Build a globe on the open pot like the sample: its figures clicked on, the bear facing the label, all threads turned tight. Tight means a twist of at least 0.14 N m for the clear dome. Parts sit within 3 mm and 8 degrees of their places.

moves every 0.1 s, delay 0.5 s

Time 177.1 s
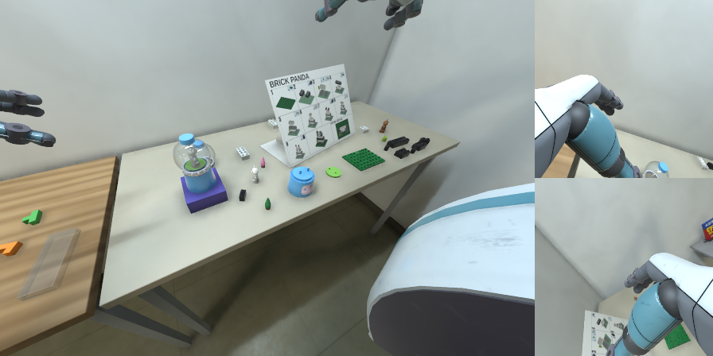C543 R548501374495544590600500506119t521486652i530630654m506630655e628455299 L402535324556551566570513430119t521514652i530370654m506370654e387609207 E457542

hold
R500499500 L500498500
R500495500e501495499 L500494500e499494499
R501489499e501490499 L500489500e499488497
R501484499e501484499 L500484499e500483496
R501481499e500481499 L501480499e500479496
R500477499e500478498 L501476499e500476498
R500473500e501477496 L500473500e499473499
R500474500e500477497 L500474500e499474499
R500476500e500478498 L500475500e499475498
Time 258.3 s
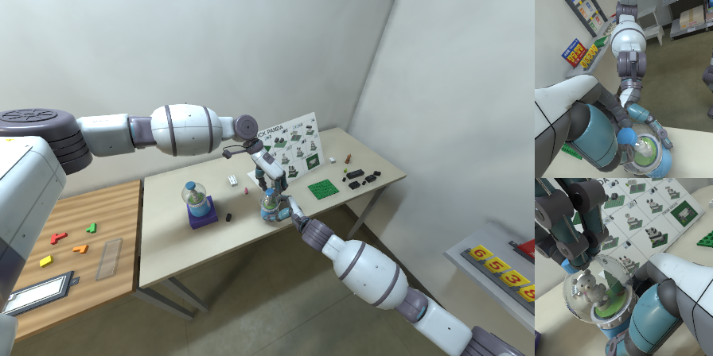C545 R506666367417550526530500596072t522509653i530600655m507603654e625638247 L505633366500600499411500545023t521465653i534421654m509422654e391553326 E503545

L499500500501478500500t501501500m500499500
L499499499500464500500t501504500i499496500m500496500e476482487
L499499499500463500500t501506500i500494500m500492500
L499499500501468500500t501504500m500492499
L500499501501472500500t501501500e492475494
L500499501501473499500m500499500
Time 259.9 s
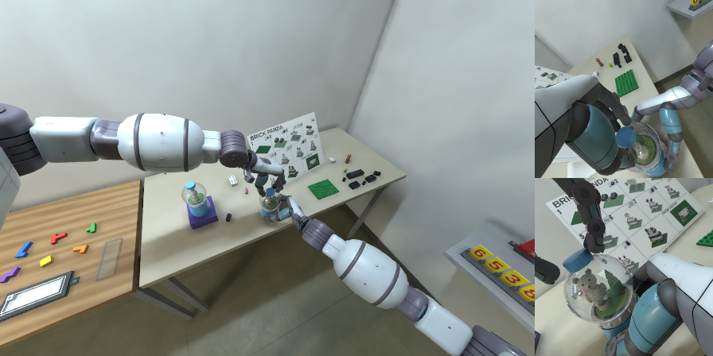C545 R506666367417550525530500596072t522509653i530600655m507603654e626638248 L505633366499600499421499439038t521471653i534413655m509413655e378552317 E503545

L502500499500450502500e547513525
L501501499500465502500e537503520
L501499500501485502500
hold
L499500499500500501500
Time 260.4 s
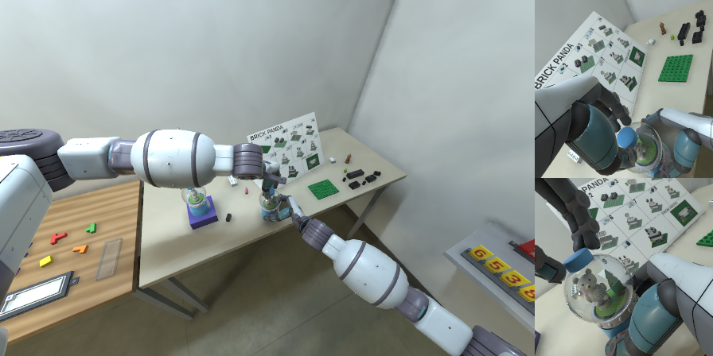C545 R506666367417550526530500596072t522509653i530600655m507603654e625638248 L505633366502600499486499401038t521471653i534413655m509413655e388563323 E503545

Li500502500m500502500
Lt500496500i500506500m500505500
Lm500505500
L500500500t500496500i500506500m500506500
Lt500496500i500506500m500506500
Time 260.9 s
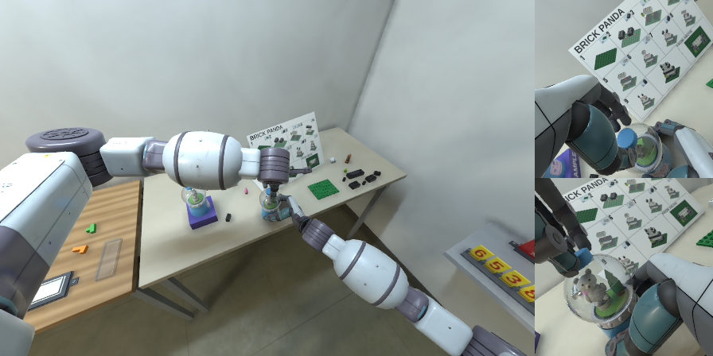C545 R506666367417550526530500596072t522509653i530600655m507603654e625638247 L505633366501600500526500403038t521471653i534413655m509413655e397564328 E503545

Li500502500m500506500
Lt500501500i500502499m500501499
Lt500492498i499505498m500503498
Lt501484496i498510498m500507497
Lt502482495i498510497m500508497
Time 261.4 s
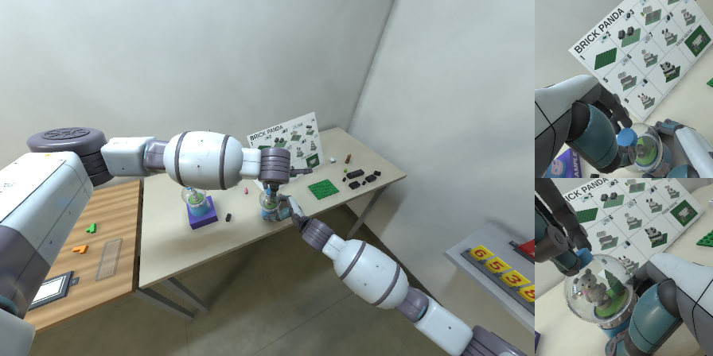C545 R506666367417550525530500596072t522509653i530600655m507603654e625638247 L505633366500600500526500403028t521467653i534419655m509419655e397564328 E503545

L500500500500501500500t502482495i498511497m499509497
L500500500500517500500t502481495
L500500500500536500500i499511497m499509497e467485485
L498500499500548500500t502479494i498513496m500510496
L498500499500551500500t502476493i498514496m500511496e460480478
L499500500500549499500t502475492m500511495
L500501500499544499500
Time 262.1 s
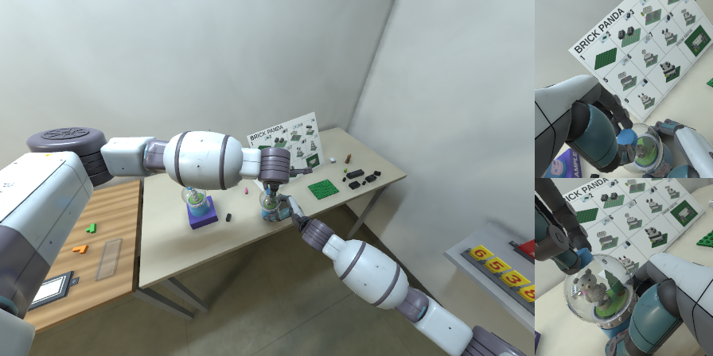C545 R506666367417550526530500596072t522509653i530600655m507603654e625638247 L505633366500600500524500403023t522465653i534421655m509422654e395563327 E503545

Rt503526497m499493499 L500501500499540499500e487479492
L500501500499535499500
L499501500499530499500e501473502
L499501500499528499500
L499501500500527500500
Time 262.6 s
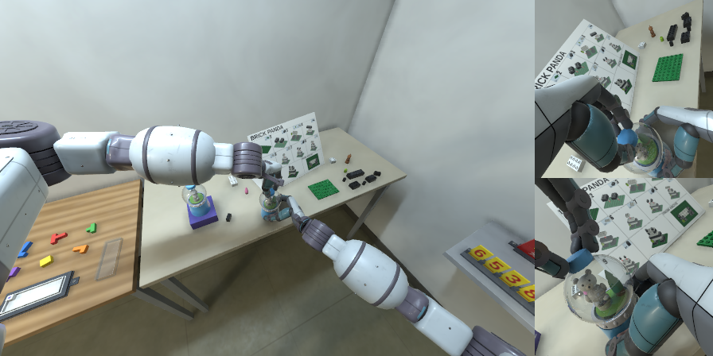C545 R506666367417550526530500596072t522509653i530600655m507603654e625638248 L505633366499600500445499417022t521465653i534422655m509423654e380554319 E503545

L500501500500527500500
L500501500499527500500e504520503
L499501500499531500500e506536502
L499501500499535500500
L499501499499538500500
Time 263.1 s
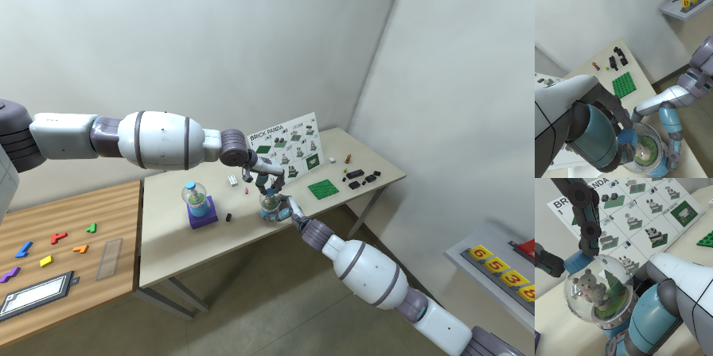C545 R506666367417550526530499595072t522509653i530600655m506603654e625638247 L505633366499600500408499461022t521465653i534422655m509422654e379543319 E503545

L500502499500538500500
L500502499500528501500t495476493i498516495m500508497
R500500500500500500500 L500500500500494500500t491476492e496497498
hold
Rt500527498i499487499 Lt489476492
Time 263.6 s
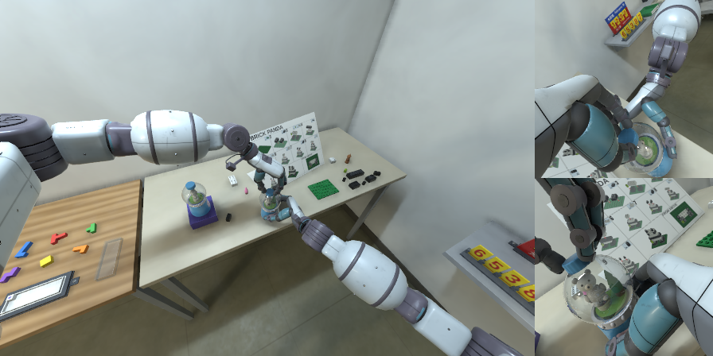C545 R506666367418550527530499595072t522509653i530600654m506603654e625638247 L505633367500600500401500514022t526465653i534421655m509424654e385556322 E503545

hold
hold
Rt500520499i500489499m501496500 Lt495483495i498512496m500506497
Rt500507500i500496500m500498500 Lt498494499i499504499m500502499
Rt500499500i501500500m500501500 Lt500501500i500499500m500499500
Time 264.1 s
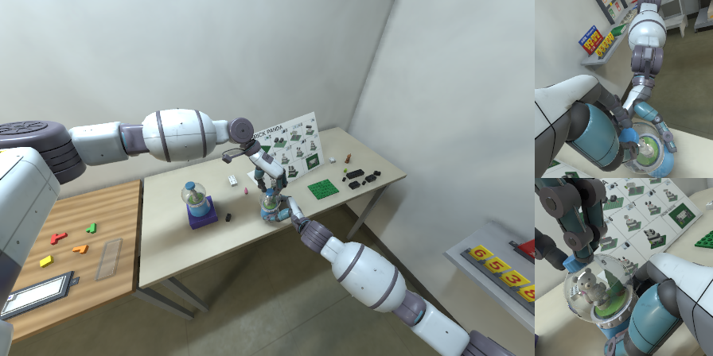C545 R506666367418550528531498595072t523509653i530599654m506602654e624640246 L505633367501600501404501528022t527464653i534420655m508424654e386557323 E503545

Ri500501500
Rt501500500i500501500m500501500 L500500500t499501500m500499500
Rt501500500i500501500m500501500 Li500499500m500499500
Rt500498500i500503500m500503500 Lt499502500i500497500m500496500
Rt499494500i500509500m500507500 Lt497507500i500492499m500490500
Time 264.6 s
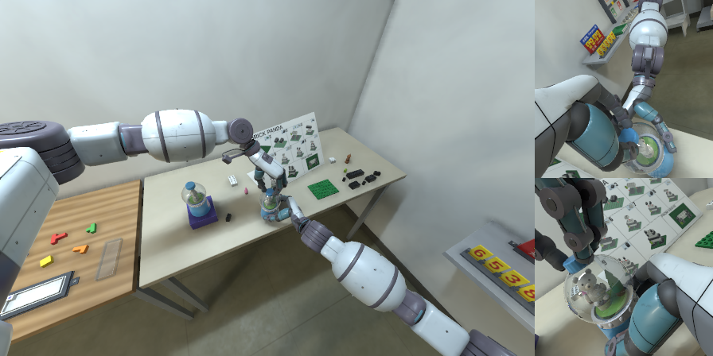C545 R506666367418550528531498595073t523508653i529600655m506603654e624639246 L505633367501600501404501528023t528465653i534420655m508424654e385557322 E503545

Rt499492500i500512500m500510500 Lt496510500i500491499m501485500
Rt499491500i500513500m500511500 Lt496511500i500491499m501484500
Rt499495500 Lt497506500m501492500
Rt499499500 Lt498502500m500498500
Lm500502500
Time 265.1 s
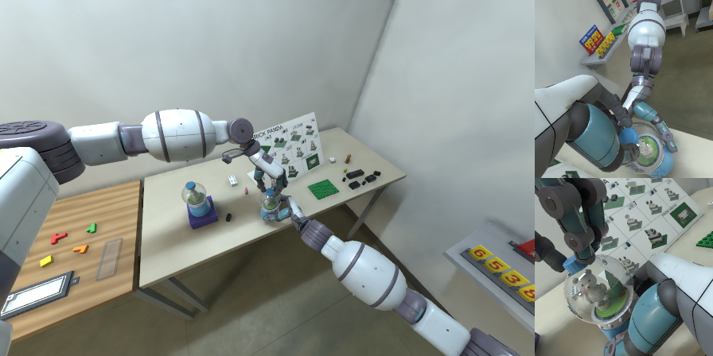C545 R506666367418550527530499595079t523505653i530603655m505606654e624639247 L505633367501600501404501529029t527467653i534416656m508421654e386557322 E503545

Ri500501500 Lt499499500i499500500
Rt500501500 L500497500
R501500500 L500487500i500501500
L499476499
L493468493
